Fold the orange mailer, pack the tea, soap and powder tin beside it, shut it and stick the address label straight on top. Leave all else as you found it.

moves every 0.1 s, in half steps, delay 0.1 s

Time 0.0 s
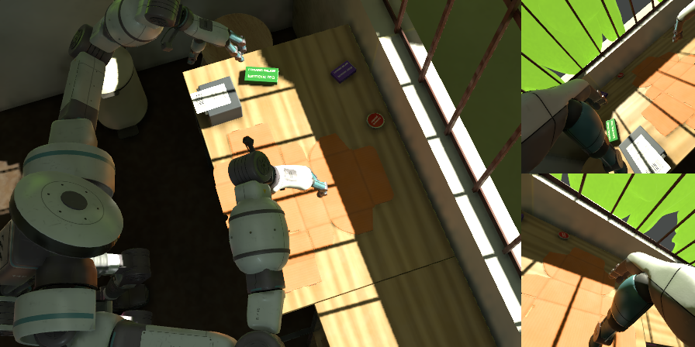C567 R510923412499600500600501508119t521486652i530630654m506630655e487884295 L455897506501600500400501492119t521513652i530370654m506370654e356924535

hold
R500496500e501508503 L500496500
R500486500e500524507 L500486500e500490500
R500472500e498528511 L498474499e501478498
R500462500e495518513 L498462499e498466499
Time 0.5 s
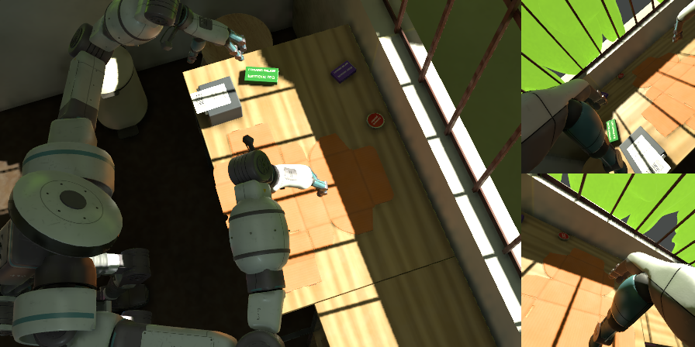C567 R510921412499600500600501508119t521486652i530630654m506630655e487886296 L455895506501600500400501492119t521513652i530370654m506370654e356922535

R498454499e494508515 L498454499e497454501
R497446501e493502517 L500444500e498446503
R499444502499500497500e493494517 L500444500501500498500e498444503
R500450500e492488514 L500450500e497450501
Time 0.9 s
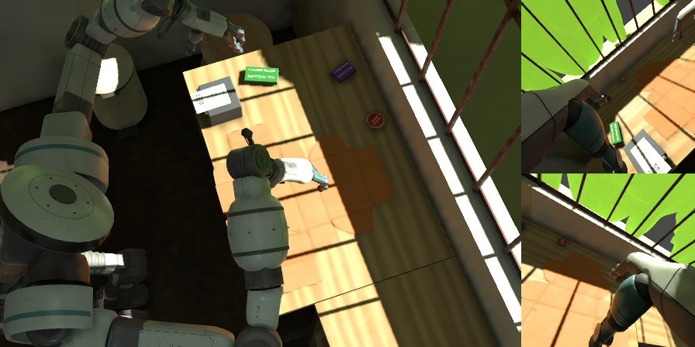C567 R509910412499600500600501508119t521486652i530630654m506630655e486889299 L455884506501600500400501492119t521513652i530370654m506370654e356913535

R500454500e493484512 L500454500e497454501
R500456500e493482512 L500454500e499454502
R500460500e494484510 L500458500e500458500
R500464500e493484508 L500464500e498464499
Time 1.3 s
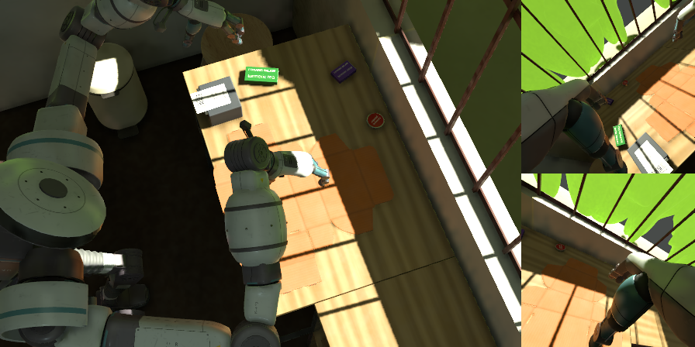C567 R509900412500600500600500508119t521486652i530630654m506630655e484885302 L455874506501600501400501492119t521513652i530370654m506370654e355902536

R502462501e492480509 L500462500e498460499
R500456500e491480511 L500456500e497456501
R500454500e491480511 L500452500e499452502
R500458500e491482511 L500458500e498458499
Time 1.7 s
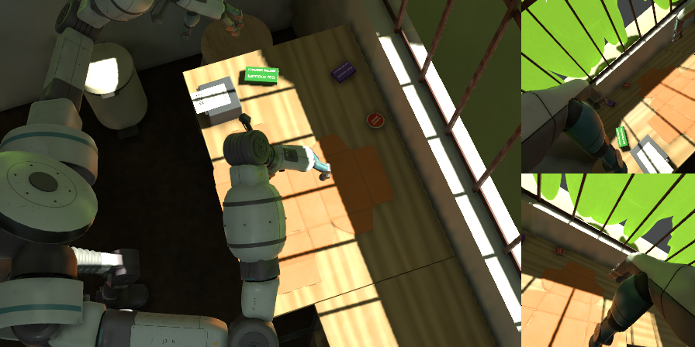C567 R510891412500600500600500508119t521486652i530630654m506630655e483882304 L455865506501600500400501492119t521513652i530370654m506370654e355893536

R499458502e490484513 L502458501e498456499
R499458502e489486515 L502458501e498456499
R500464500e486492515 L500462500e498460499
R501474498e483498513 L500472500e498470496
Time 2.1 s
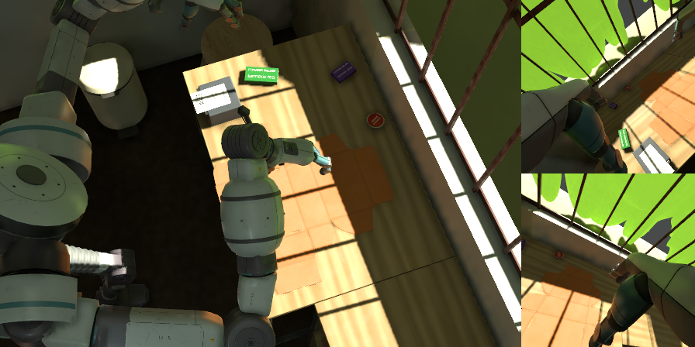C567 R509882412500600500600500508119t521486652i530630654m506630655e481878307 L455856506501600500400501492119t521513652i530370654m506370654e355883536

R500488500499500502500e485510514 L503486499499500502500e498482496
R502500501e491520516
R502506501e497520510 L502504501
hold
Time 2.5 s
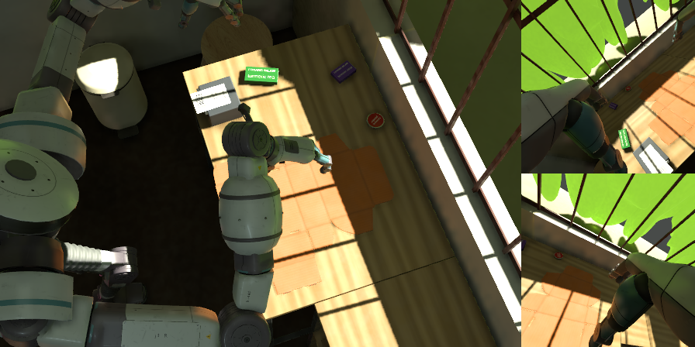C567 R510880412499600500600501508119t521486652i530630654m506630655e478880309 L455854506500600500400500492119t521513652i530370654m506370654e354879535

hold
hold
B498500502
B489500509
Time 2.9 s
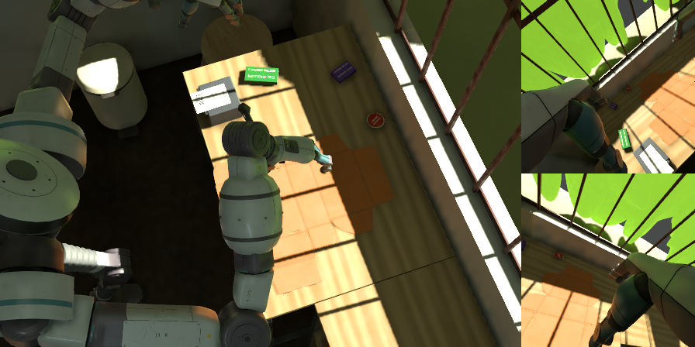C567 R509880412499600500600501508119t521486652i530630654m506630655e478881310 L455854506501600500400501492119t521513652i530370654m506370654e354879535

B474501522
B459501534
B448500543
B442500548
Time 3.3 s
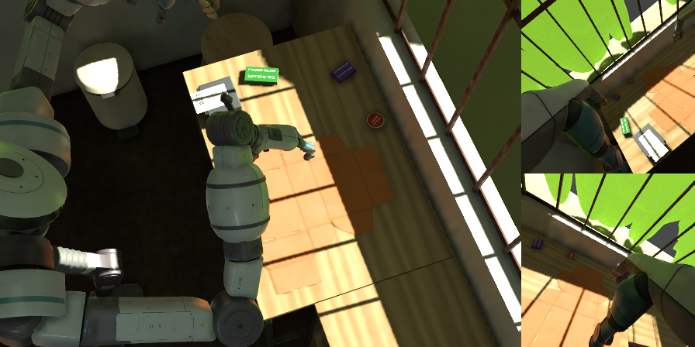C567 R495881424498600500599502515119t521486652i530630654m506630655e471881317 L434854513500600500401500485119t521513652i530370654m506370654e335878535

B444500547
L505500496 B452500541
B464500531
B479500518
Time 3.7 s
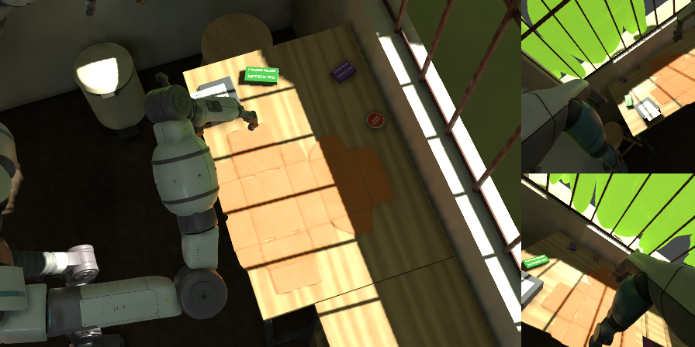C567 R460879441500600499596500528119t521486652i530630654m506630655e453880333 L388853522501600500404501472119t521514652i530370654m506370654e289879530

hold
hold
hold
hold
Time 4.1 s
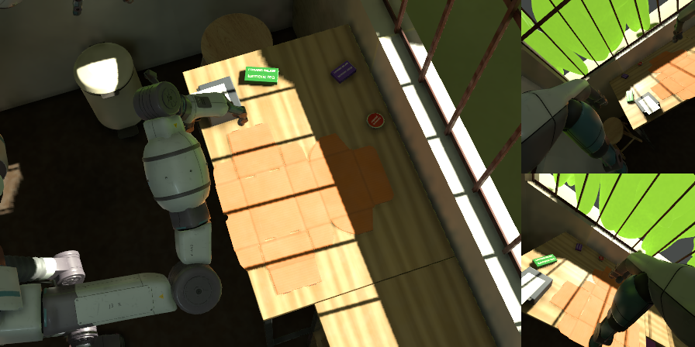C567 R457880443500600499595501530119t521486652i530630654m506630655e449880336 L384854522501600500405501470119t521514652i530370654m506370654e278879528

R493496500
hold
hold
hold
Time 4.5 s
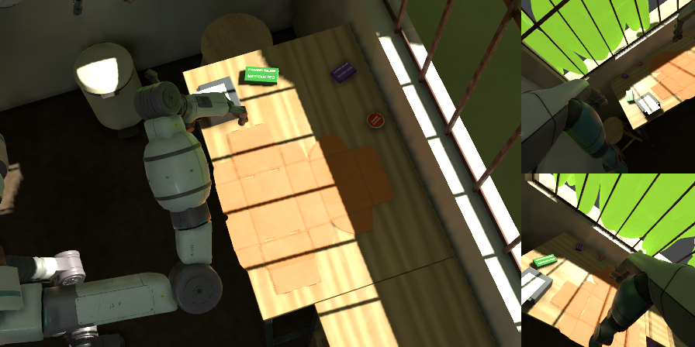C567 R456879443500600500595501530119t521486652i530630654m506630655e449881336 L383853522501600500405501470119t521514652i530370654m506370654e278879528

hold
hold
R518518478518494485500 L537532480
R535538456534490469500 L574564460499500502500
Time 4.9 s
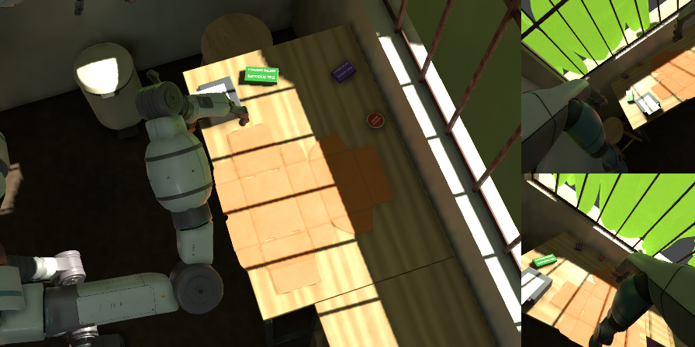C567 R457880443500600501595499530119t521486652i530630654m506630655e449881336 L384854522501600500405501470119t521514652i530370654m506370654e278879528

R545548443535490467500 L590574449500500504500
R545540447532490473500 L587564451501500503500
R536536458525490477500 L571558463
R524530470519492483500e478538411 L552548475500500500500
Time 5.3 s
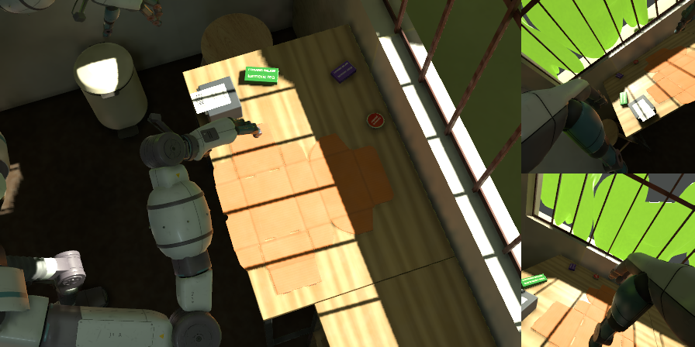C567 R468889433521594525590471533119t521486652i530630654m506630654e447894311 L402869512497600500405497470119t521514652i530370654m506370654e277865531

R521524475514494487500 L543540481e491352495
R522522474513494486500 L544536480
R526528471513494486500 L556548472498500499500
R532530470513492486500 L563548472
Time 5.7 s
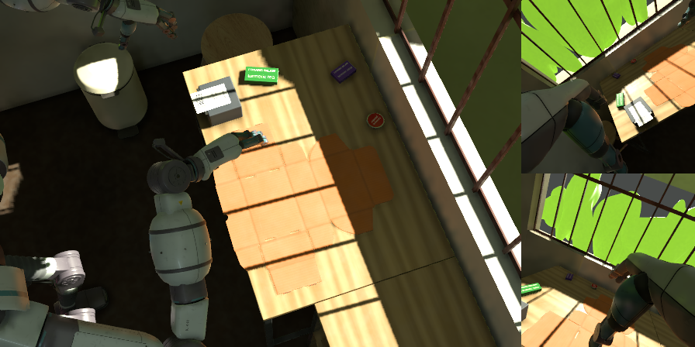C567 R472893429530589536584458534119t521486652i530630654m506630654e442901295 L411878507496600499405496470119t521514652i530370654m506370654e276834530

R534534466511490485500 L564550470498500499500
R534534466512488484500 L565552468500500500500
R537536464511488481500 L571558465499500502500
R542538460509486480500e461514419 L579564460
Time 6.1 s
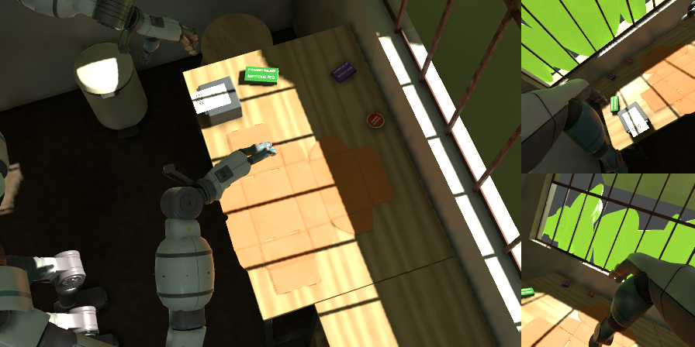C567 R480900422536582545576446536119t521486652i530630654m506630654e436907280 L425889501494600499405494471119t521514652i530370654m506370654e291811527

R548544454508482479500e461504417 L588570456500500500500
R552548451506480478500e460500421 L594576453500500500500
R553550450501478478500 L597578453499500502500
R552548451497474477500 L597578453499502502500
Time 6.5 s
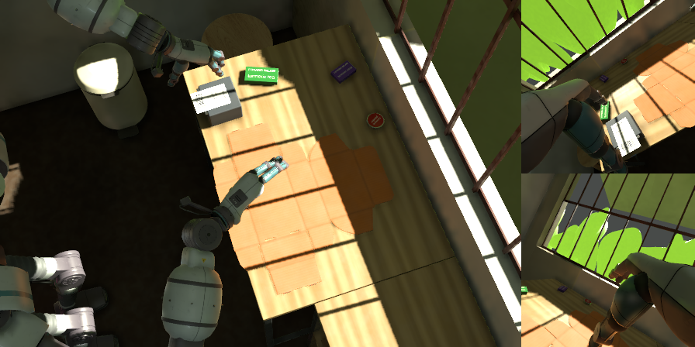C567 R490909413543573553561433543119t521486652i530630654m506630654e428909264 L444905491492600498405492471119t521514652i530370654m506370654e319800522

R553546452494472478500 L597578453
R553546452492472479500 L597580453500500500500
R554546451488470481500 L593580455499500502500
R556544452484470484500 L590578457
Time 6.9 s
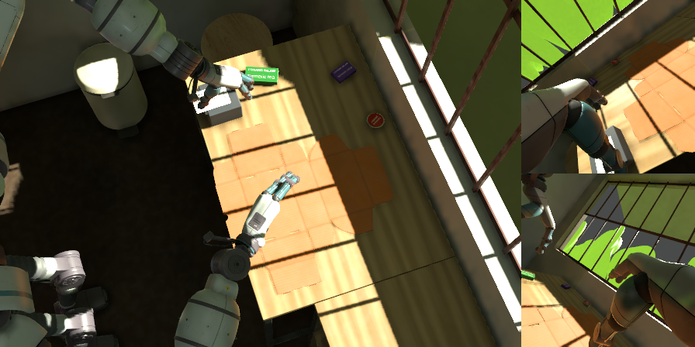C567 R501919403543569558539428557119t521486652i530630654m506630654e424903252 L463923480489599497405489471119t521514652i530370654m506370654e349802513

R553536457483472485500 L572572468500500500500e583562477
R546532462481474489500 L552566482e550582501
R541530466479474492500e543396509 L537564496501500498500e527594521
R540530468476474493500 L527564504e516596521
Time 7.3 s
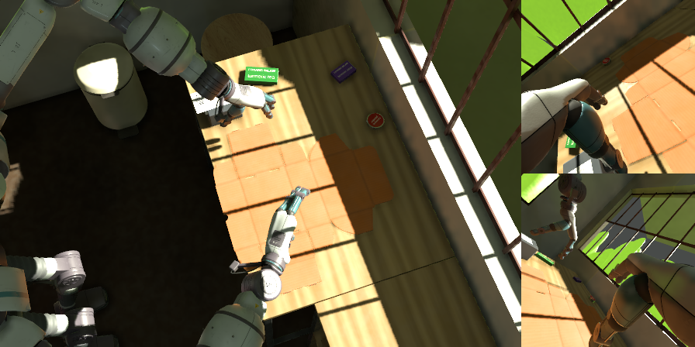C567 R511927395539572558518433572119t521486652i530630654m506630654e430885249 L477938474487599496405487472119t521514652i530370654m506370654e368814508

R538538471473472496500 L522568506e516574509
R539538477469468498500 L516546505e512540503
R538544483463466499500 L506520501
R533544491458464501500
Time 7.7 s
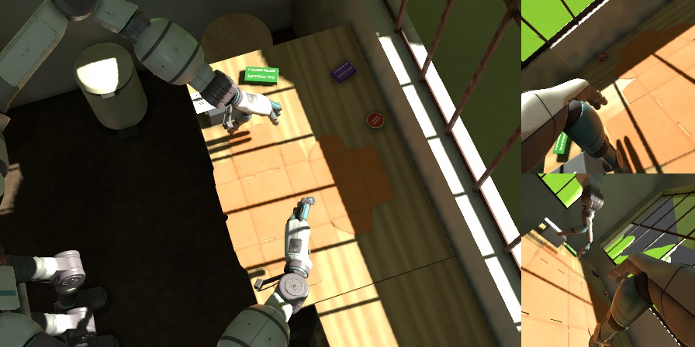C567 R519936389530581550498448585119t521486652i530630654m506630654e439866256 L481949474488599496405487472119t521514652i530370654m506370654e372829510

R524544502453464505500
R521546512448466509500
R520548514447468511500
R514532513463480508500
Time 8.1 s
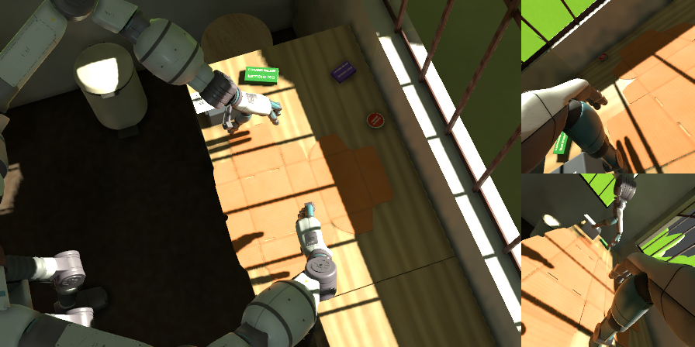C567 R523947388517595527475477594119t521486652i530630654m506630654e449851279 L481949474488599496405488472119t521514652i530370654m506370654e372830510

R505512507482492503500
hold
hold
hold
